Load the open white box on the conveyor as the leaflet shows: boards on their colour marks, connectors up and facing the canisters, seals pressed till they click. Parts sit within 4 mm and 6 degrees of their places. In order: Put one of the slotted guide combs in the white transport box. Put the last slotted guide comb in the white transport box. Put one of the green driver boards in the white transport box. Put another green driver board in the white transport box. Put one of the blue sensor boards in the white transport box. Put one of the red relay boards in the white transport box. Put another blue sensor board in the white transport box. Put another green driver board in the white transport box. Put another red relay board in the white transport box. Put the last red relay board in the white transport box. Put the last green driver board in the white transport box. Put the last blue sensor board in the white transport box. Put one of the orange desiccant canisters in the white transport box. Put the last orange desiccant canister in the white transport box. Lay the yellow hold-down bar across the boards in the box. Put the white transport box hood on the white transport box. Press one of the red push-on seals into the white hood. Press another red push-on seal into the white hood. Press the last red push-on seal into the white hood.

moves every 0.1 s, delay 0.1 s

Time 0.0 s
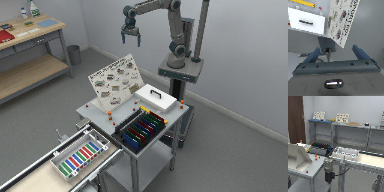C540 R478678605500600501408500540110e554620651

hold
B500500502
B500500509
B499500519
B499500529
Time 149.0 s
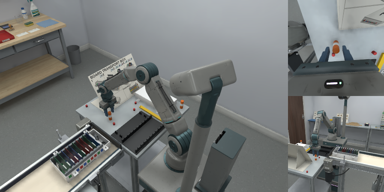C540 R443758507500600500566500575040e505649470

R500500500500500500475
hold
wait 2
R500493500
R500486499500501500500
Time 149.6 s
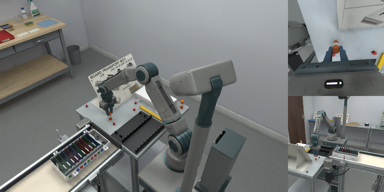C540 R443758507500600500566500575022e505649470

R499481494500504500500
R497478488500508500500e506488490
R495473476499516500500
R493469465499524500500
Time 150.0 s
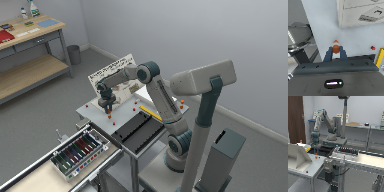C540 R443751505500600500571500571022e507645467

R490469457500528500500
R489471456500529500500
R492477462499526500500
R494482469499521500500
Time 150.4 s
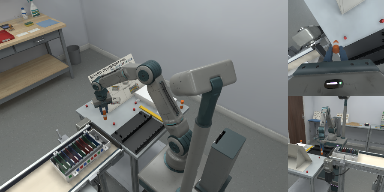C540 R438737488500600500593500538022e508636453

R494485473500519499500
R493485472500519499500
R492482465500523500500
R491480459500528500500
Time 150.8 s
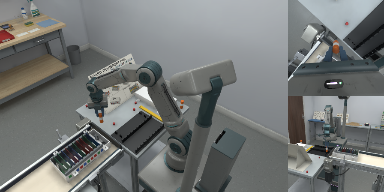C540 R435730475501600500600499507022e508632444

R490483457499529500500
R490489460499527500500
R494498472500520500500
R497506483500512500500
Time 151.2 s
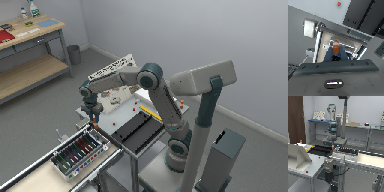C540 R431723457500600499594499466022e509629434

R498512493
R499514498
R500509500
hold
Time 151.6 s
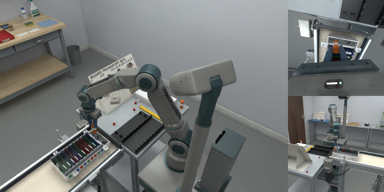C540 R430727452501600499590499456022e507629433

hold
R500500501500501500500
hold
hold
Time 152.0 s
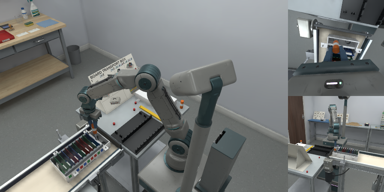C540 R430728452500600499589499455022e506630433

hold
R500509500
R500518500
R500522500
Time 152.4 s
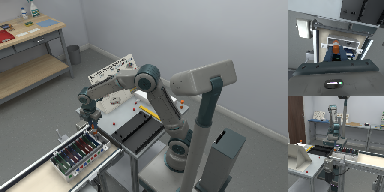C540 R430731452500600499589499455022e506630433

R500520500
R500516500
R500512500
R500507500
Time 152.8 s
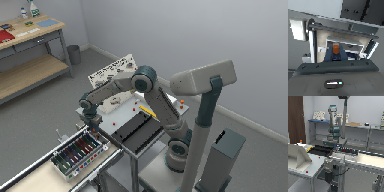C540 R430739452501600499590499455022e502633435

hold
hold
hold
R500503500
R500506500
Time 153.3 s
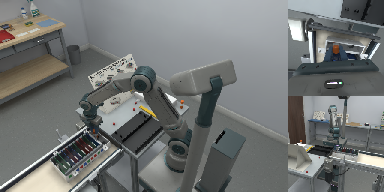C540 R430740452500600499590499455022e501633435

R500508500
R500507500
R500504500
R500501500500500500510
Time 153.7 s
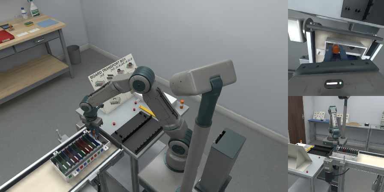C540 R430743452500600499590499455022e500634435

hold
hold
hold
hold
hold
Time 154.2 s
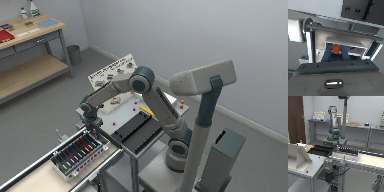C540 R430743452500600499590499455032e500634435

R500490500
R500481500
R502477501
R505476503500499500500
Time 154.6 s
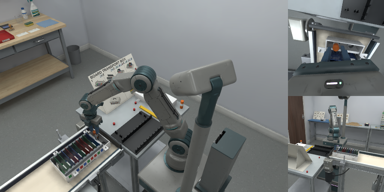C540 R430738452500600499589499455032e502633435

R518472511500498500500
R533469519500497500500
R547476527500495500500
R555488533500494500503
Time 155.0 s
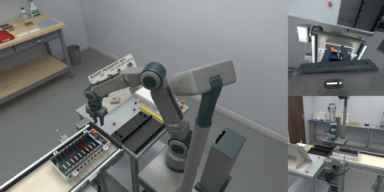C540 R440726458500600500591500459032e512627433

R557499535500494500500
R559504535500494499500
R559506535500494499500
R559507535500494499500
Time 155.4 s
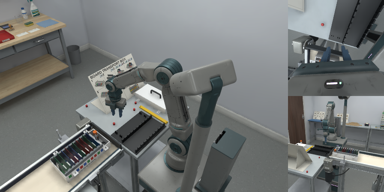C540 R466726473500600499595500468035e527622431

R558507535500494500500
R558507535501494500503
R558507535501493499500
R559507535500493499500
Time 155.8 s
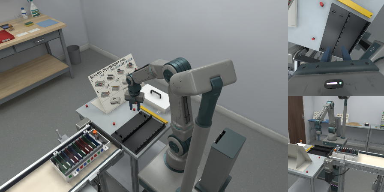C540 R492729488500600500597500477038e536620431

R559507536500494500500
R559507535501494500500
R558506534501494499500
R558506535500494499500
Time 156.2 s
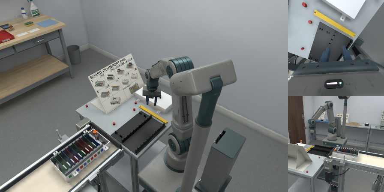C540 R518732503499600500599501486038e540620435

R559507536500494499503e510507525
R559507536501494499500e512508527
R558507534501494500500
R555508533501494500500
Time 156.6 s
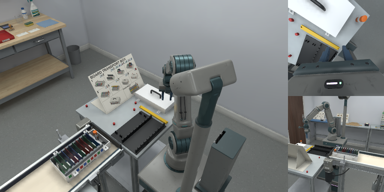C540 R546735520500600500600500496041e545624449

R552510531500494499500
R548512529500495499500
R539516524501496500500
R530519518501497500500
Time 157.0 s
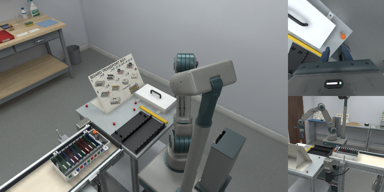C540 R567741532500600499600500504041e551630462

R517518510
R505514504
R500508500
hold
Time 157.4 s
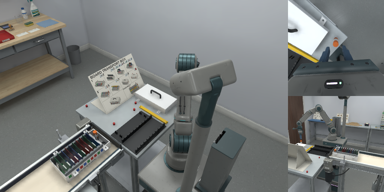C540 R572747535500600500600500505041e553633467

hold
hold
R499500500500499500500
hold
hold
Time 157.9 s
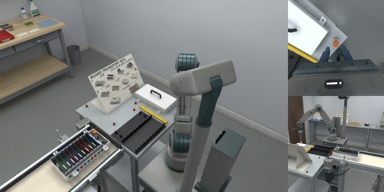C540 R572747534500600500600500506041e553633467

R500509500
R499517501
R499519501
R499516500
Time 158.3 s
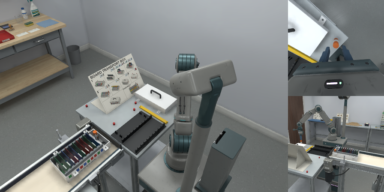C540 R571752535500600500600500506041e553636470

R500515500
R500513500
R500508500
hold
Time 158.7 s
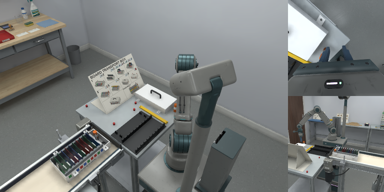C540 R571758534500600500600500506041e554638473

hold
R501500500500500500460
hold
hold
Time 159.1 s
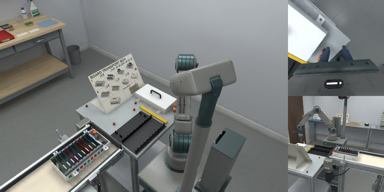C540 R571758534500600500600500506021e554638473

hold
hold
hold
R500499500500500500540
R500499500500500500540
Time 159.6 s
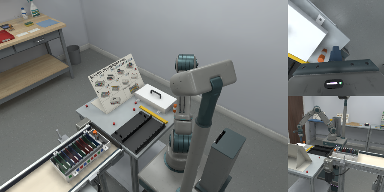C540 R571758534500600500600500506000e554638473

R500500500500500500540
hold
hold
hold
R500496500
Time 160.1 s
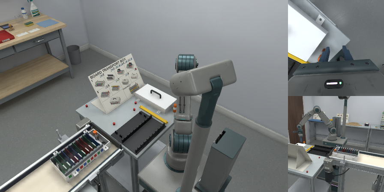C540 R571758535500600500600500506042e554638473

R500490500
R500484500
R500481500
R500481500
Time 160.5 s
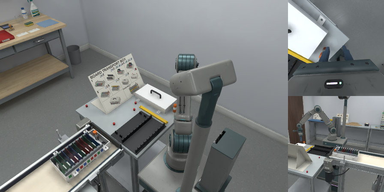C540 R572752535500600500600500506042e553635470

R499483500
R499488499
hold
R500499500
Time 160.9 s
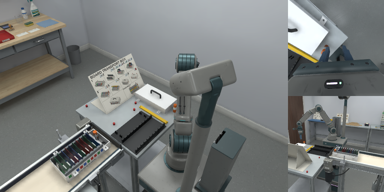C540 R571747534500600500600500506042e553633467

hold
hold
hold
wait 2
R493501495500493500500
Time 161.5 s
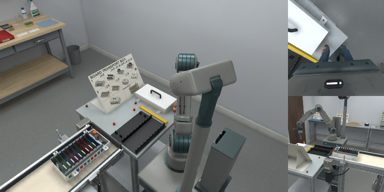C540 R571747535500600500600500506042e553634467

R486501489500484500500
R478502484500476500500
R474503481501471500500
R477509483500474500500
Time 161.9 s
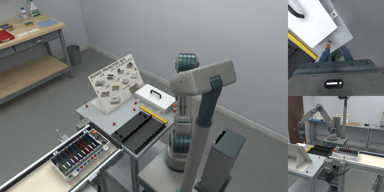C540 R564748529500600500594500533042e552632464

R483514487500481499500
R490517493500489500500
R497516498
R500515500500500500500
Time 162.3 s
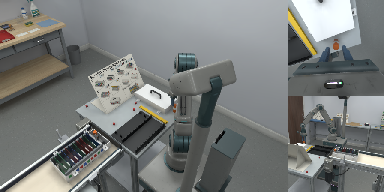C540 R558753525500600500583500555042e551631463

R500514500500501500460
R500508500500500500460
R501502500500500500462
hold
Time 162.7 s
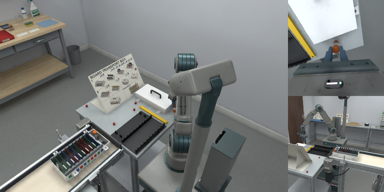C540 R558758525500600500583500555022e551633467

hold
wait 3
R500494500
R499486499
R495478496500498500500
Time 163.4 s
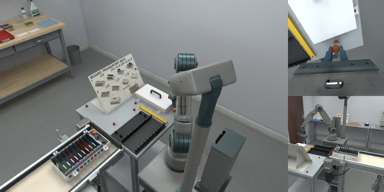C540 R558757525500600500584500555022e551633466

R488474491500495500500
R474473481500490500500
R462473471500485500500
R454477465500482500500
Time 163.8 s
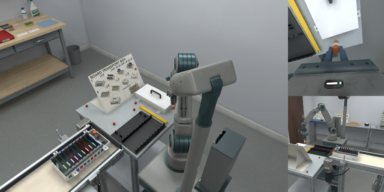C540 R552747521500600500579500561022e549627456

R450483463499481500500
R448488462499480500500
R448489461499479500500
R448490461499479500500
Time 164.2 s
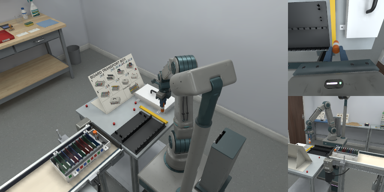C540 R531738505500600500558500581022e545621440

R448490461499480500500
R447490461500480501500
R447490461500479501500
R447491461499479500500
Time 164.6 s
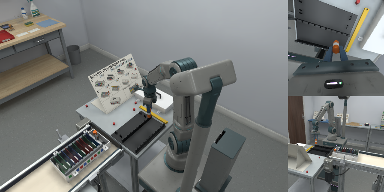C540 R508734488501600500530499595022e542619429

R447491462499480500500
R447490462499480501500
R448489461499480501500
R448490461499480500500
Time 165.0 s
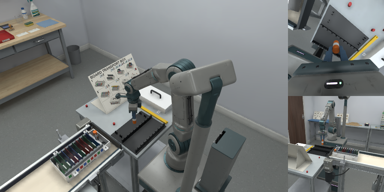C540 R482729469501600500495500600022e538619426

R448491462500480500500
R449491464500480501500
R452492465499481501500
R456494467499483500500e477508516
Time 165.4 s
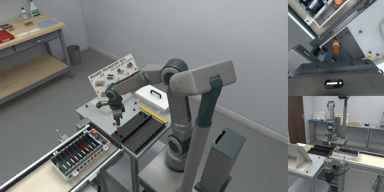C540 R459725453501600500466500594022e529621430

R460496470500484500500
R470500478500488501500
R481505486499493501500
R491510493499497500500
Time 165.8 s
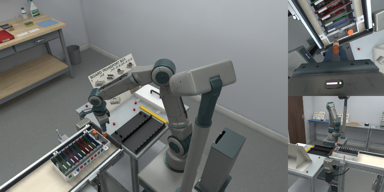C540 R445724443501600500448500585022e522624434

R497512499500499500500
R500508500
R501503500
hold
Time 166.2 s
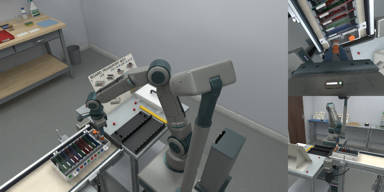C540 R442728441501600500445501584022e518625437

hold
hold
R500499500
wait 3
R500509500
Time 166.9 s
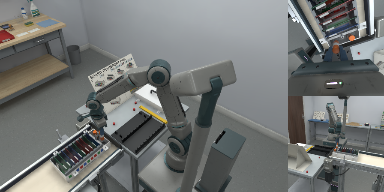C540 R442728441501600500446501584022e518625437

R500518500
R500521501
R501519501
R501516500
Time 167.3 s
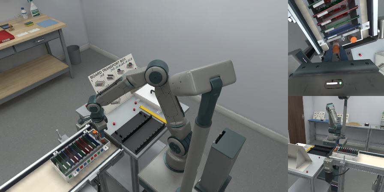C540 R442734441501600500446501584022e516627438

R500512500
R500506500
R500502500
hold
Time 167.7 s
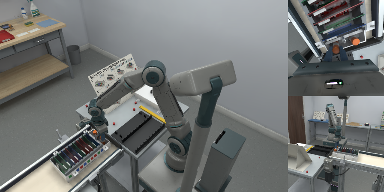C540 R443740441501600500446501584022e513628440

hold
R500503500
R500506500
R500508501
